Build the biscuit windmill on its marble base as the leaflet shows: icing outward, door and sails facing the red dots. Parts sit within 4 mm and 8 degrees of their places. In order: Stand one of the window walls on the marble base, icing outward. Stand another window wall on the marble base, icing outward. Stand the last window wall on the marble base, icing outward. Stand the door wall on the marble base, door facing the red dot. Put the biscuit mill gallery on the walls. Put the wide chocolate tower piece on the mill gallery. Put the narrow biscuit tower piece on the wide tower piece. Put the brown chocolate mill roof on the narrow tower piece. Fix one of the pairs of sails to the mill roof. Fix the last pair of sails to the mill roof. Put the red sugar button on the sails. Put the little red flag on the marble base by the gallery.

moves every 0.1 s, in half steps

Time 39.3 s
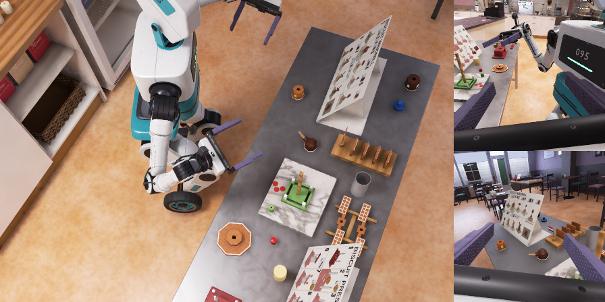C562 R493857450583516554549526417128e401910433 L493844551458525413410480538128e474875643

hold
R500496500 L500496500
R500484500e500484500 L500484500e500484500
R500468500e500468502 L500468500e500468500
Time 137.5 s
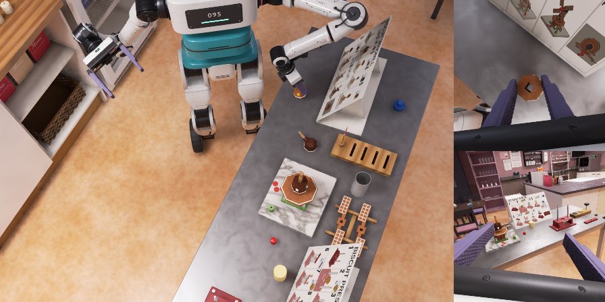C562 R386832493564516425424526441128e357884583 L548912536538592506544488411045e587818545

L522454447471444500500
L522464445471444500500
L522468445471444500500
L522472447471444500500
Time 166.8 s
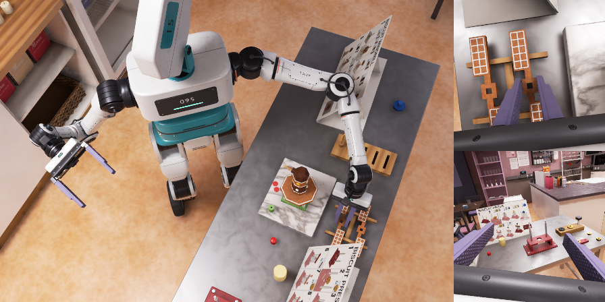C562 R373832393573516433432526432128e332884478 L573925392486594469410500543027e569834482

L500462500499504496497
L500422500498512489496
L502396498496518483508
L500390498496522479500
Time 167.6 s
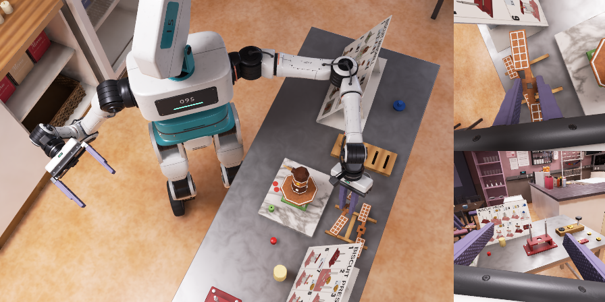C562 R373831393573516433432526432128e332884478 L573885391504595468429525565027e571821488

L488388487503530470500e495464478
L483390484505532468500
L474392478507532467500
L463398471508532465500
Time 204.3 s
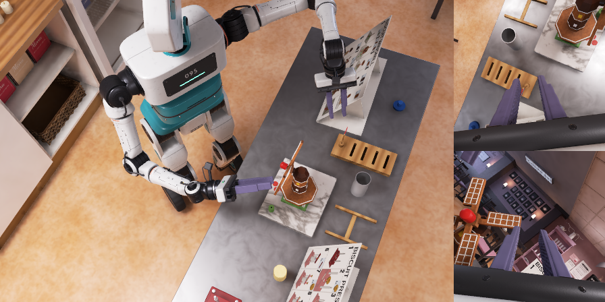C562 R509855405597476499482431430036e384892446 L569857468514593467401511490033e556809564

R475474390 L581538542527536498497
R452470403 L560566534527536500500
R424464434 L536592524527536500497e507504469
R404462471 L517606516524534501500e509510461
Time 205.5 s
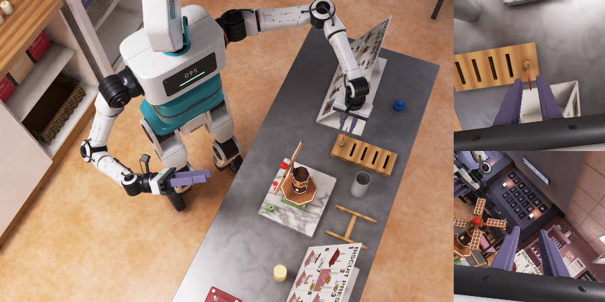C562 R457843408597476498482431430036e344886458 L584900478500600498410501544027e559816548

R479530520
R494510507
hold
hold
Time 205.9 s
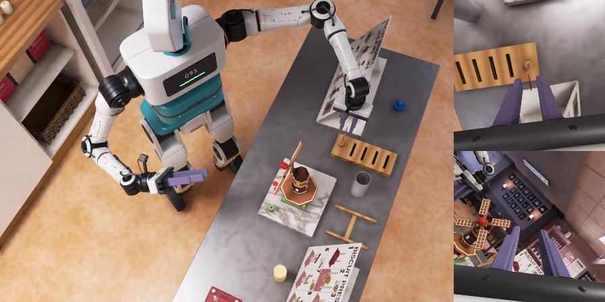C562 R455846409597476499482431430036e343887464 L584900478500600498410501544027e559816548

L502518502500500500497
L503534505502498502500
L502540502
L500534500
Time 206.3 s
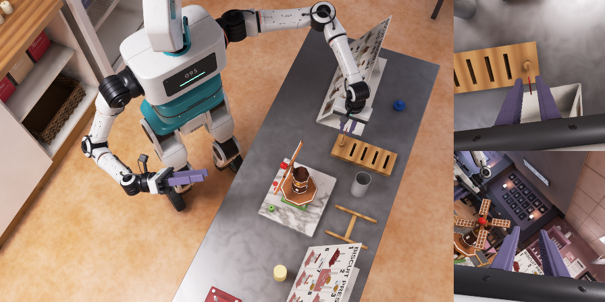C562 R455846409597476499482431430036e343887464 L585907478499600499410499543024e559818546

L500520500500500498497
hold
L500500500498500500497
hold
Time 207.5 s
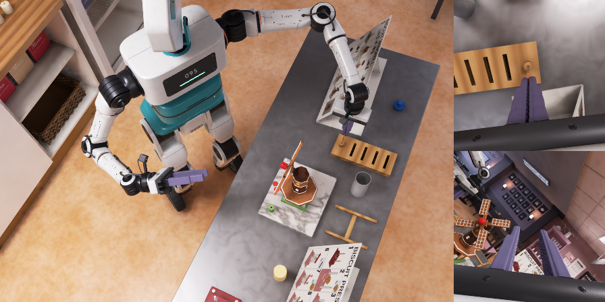C562 R455846410597476499482431430036e343887464 L585908478500600498410500543002e559819546

hold
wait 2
L500480500
L500458500
L500444500500498500500
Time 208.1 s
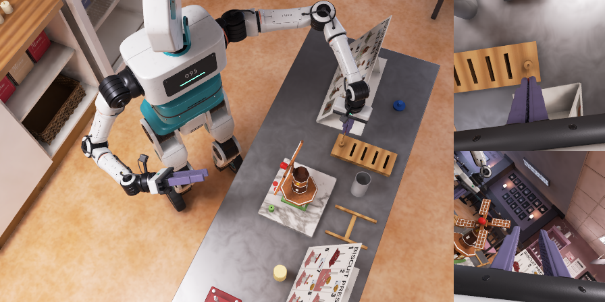C562 R455846410597476499482431430036e343887464 L585904478500600498410500543002e559817547

L498438500500494500500
L496418499500484502500
L492400500502472502500e496466507
L481392502502464500500e494460511
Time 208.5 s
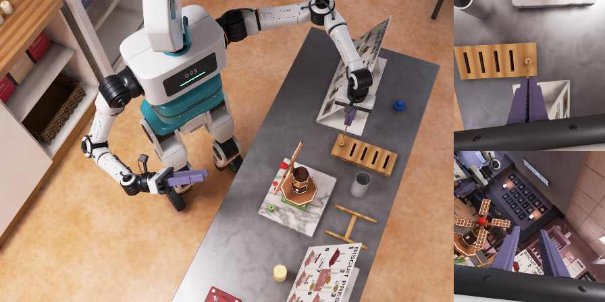C562 R455846410597476499482431430036e343887464 L584886478499600498405500531002e558812550

L469392503502460500500
R500500500 L452400506502458502500
L433412506502454502500
L412436507502452500500
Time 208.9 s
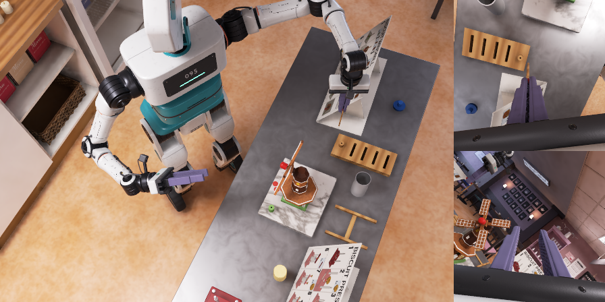C562 R455846410597476499482431430036e343888463 L573864479499600498400499499002e557805553

L397460510502450500500
L390482509502448502500
L386496506502446502500e497486503
L384500499502444502500e496478489
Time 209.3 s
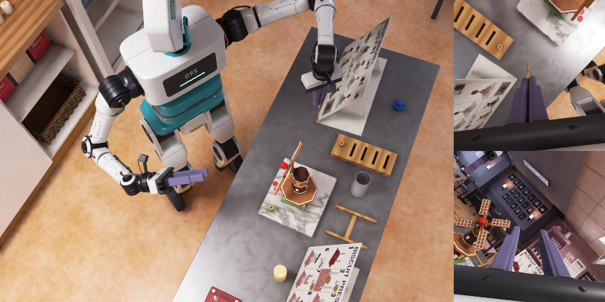C562 R455846410597476499482431430036e343887463 L550858481501600498408500460002e556803556

L381502492501442504500e497474477
L384502479501442504500
L389502465502442502500
L396502451502440502500
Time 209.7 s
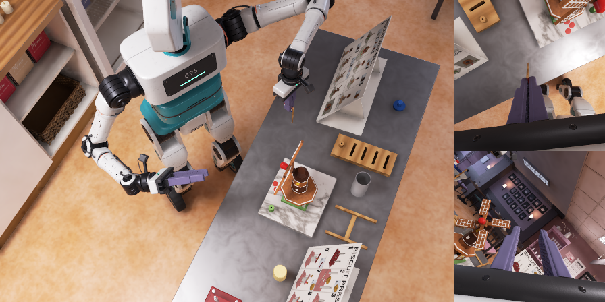C562 R455846410597476499482431430036e343887464 L524858477500600499435499424002e555795546

L402502435499440504500e473450406
L410502423499440504500
L421500413500440502500
L431502403500440502500
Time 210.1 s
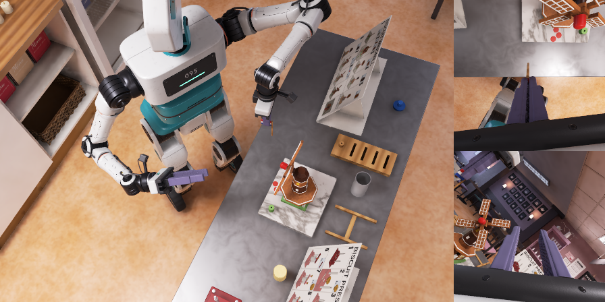C562 R455846410597476499482431430036e343887464 L505858461500600499476499403002e547785523

L443502395497440503500
L461502389497442503500
L474502384498444502500
L485502380498444502500
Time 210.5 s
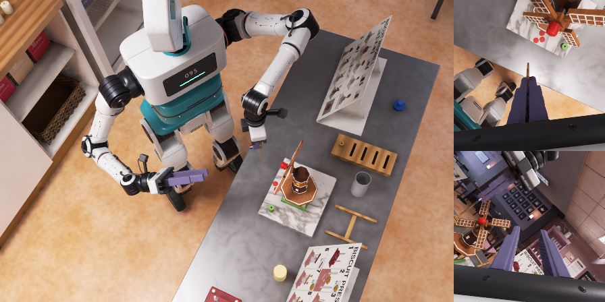C562 R455846410597476499482431430036e343887464 L496858437499600499520499402002e534782502

L492504379498444502500
L499512381498448502500
L507522385498450500500
L512548396498452500500
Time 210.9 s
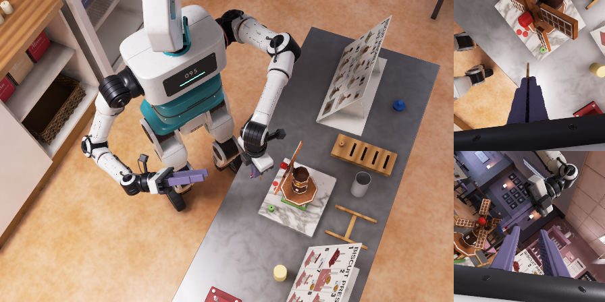C562 R455846410597476499482431430036e343887464 L496860412499600500558500418002e519789484

L516576416496454499500
L521598443496456499500
L524608466496460499500
L524610485496464499500
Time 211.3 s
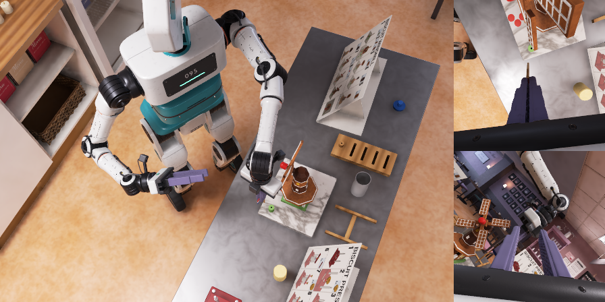C562 R455846409597476499482431430036e343887464 L500879399499600499581500442002e510804474

L523602499498470500500
L526570512498482500500
L529534519498492500500
L521512515
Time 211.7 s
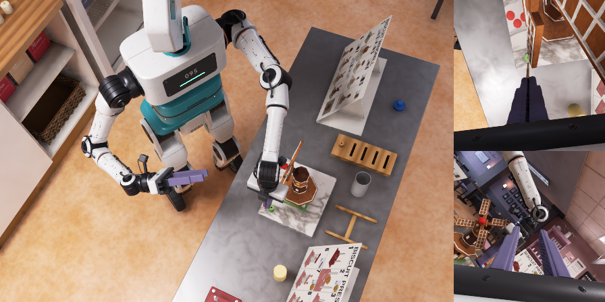C562 R455846409597476499482431430036e343887464 L506895401499600498590500455002e516810475

L511504506
hold
L502500500
hold
hold
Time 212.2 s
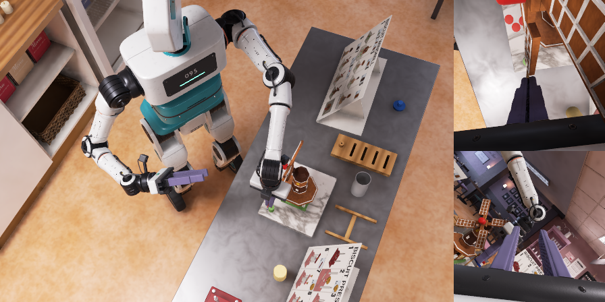C562 R455846410597476499482431430036e343887464 L507896402499600498590500455002e517810476

hold
L500504502
L499508504502502502500
L499510504
L498510502
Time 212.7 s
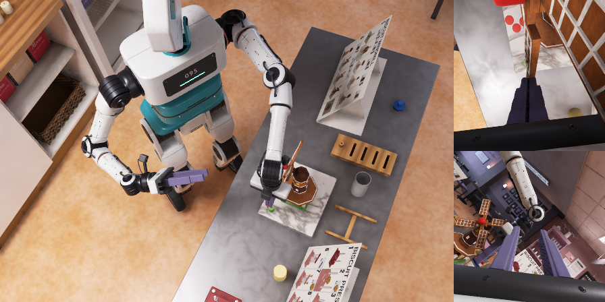C562 R455846410597476499482431430036e343887464 L507897403498600499589501455002e518811476

L500510500
L500510500
L500510500
L500510500
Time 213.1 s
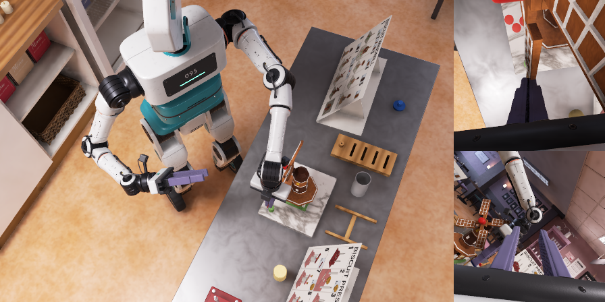C562 R455846410597476499482431430036e343887464 L507899403498600499589501455002e517812476

L500510500
L500512500
L500512500
L500510500
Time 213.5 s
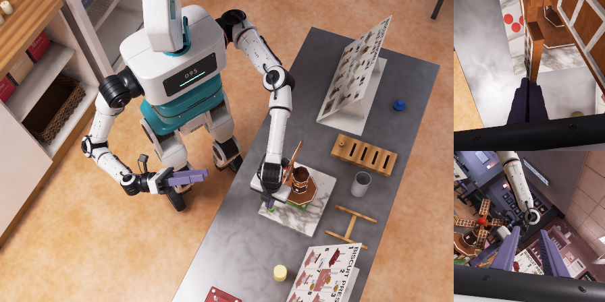C562 R455846410597476499482431430036e343887464 L507902403498600499589501455002e517814475

L500510500
L500510500
L500510500
L500510500
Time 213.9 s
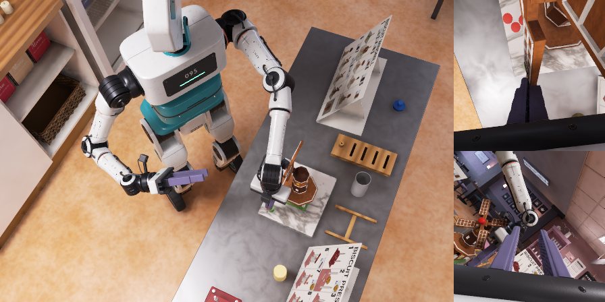C562 R455846410597476499482431430036e343887464 L507904403498600499589501455002e517815475

hold
L500500500
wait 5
L500500500500500500516
hold
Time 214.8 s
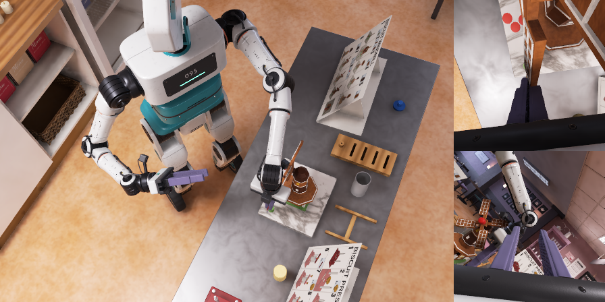C562 R455846410597476499482431430036e343887464 L507905403498600499589501455002e517815475

hold
hold
hold
L497486495
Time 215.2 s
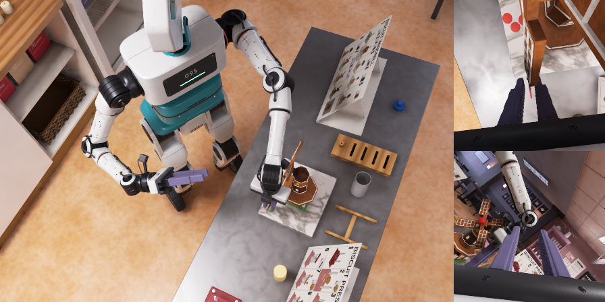C562 R455846410597476499482431430036e343887464 L507904403498600499589501455018e517815475

L492466488
L490450481498500502500
L489440477495500503514
L486422472489500506500
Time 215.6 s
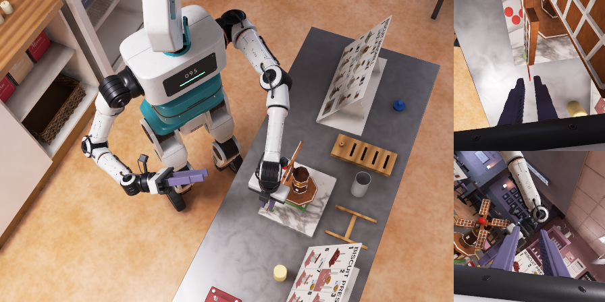C562 R455846409597476499482431430036e343887464 L504892398497600496589501455018e515812474

L483402466482500508522
L483392464479500510500
L481390465479500512500
L485400468481500510500
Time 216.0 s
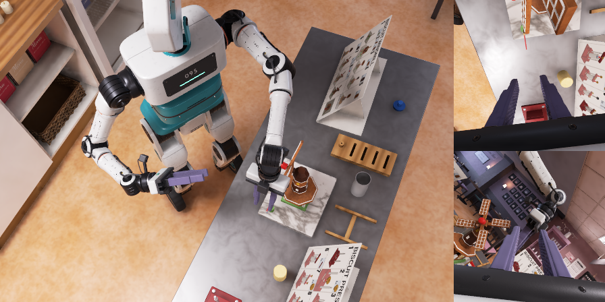C562 R455846410597476499482431430036e343887464 L501868390489597480589500455040e517801478

L486418472486500507500
L492448482493500505500
L497482493
hold
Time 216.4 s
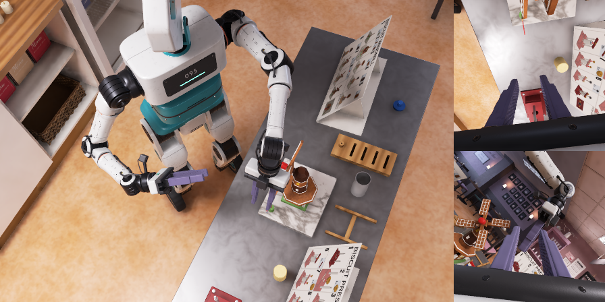C562 R455846409597476499482431430036e343887464 L499859387487596475589501455040e516797479

hold
L500500500
hold
hold
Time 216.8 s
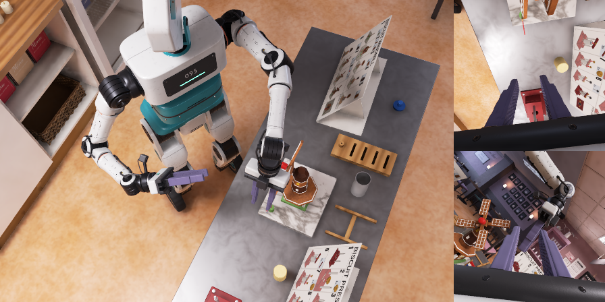C562 R455846410597476499482431430036e343887464 L499859387487596475589501455040e516797479

hold
hold
hold
hold
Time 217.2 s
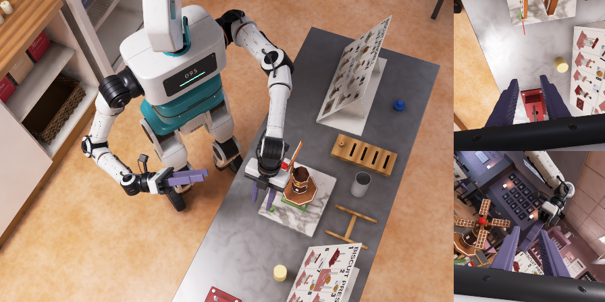C562 R455846410597476499482431430036e343887464 L499859387487596475589501455040e516797479

done
